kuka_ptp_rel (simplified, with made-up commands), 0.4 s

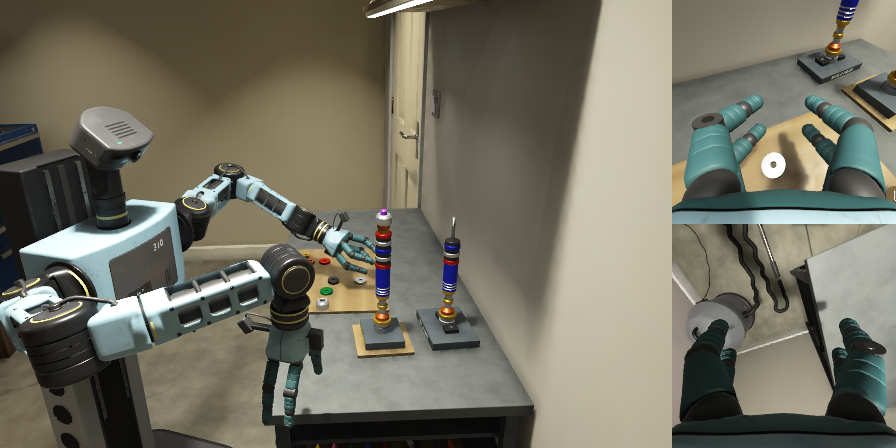R joints 108 35 -96 81 -76 96 136, 529 -173 108, 0 0 -100, 0 100 0, 112, tips 19 -66 131, 19 66 131, -19 66 131, -19 -66 131. L joints 66 105 -78 130 -149 23 -27, 514 384 87, 91 -9 -40, -10 -100 -1, 42, tips 19 29 131, 19 -29 131, -19 -29 131, -19 29 131. Torso joints 489. Base. Camera 810 -774 658, -30 88 -36, 95 31 -2

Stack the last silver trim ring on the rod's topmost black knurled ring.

R: PTP_REL {A1 -0.03, A2 -0.06, A3 -0.01, A4 -0.13, A5 0.00, A6 0.00, A7 -0.07}
L: PTP_REL {A1 5.90, A2 2.77, A3 -8.89, A4 0.94, A5 -7.25, A6 -1.68, A7 3.92}
L: GRIP(42.5)
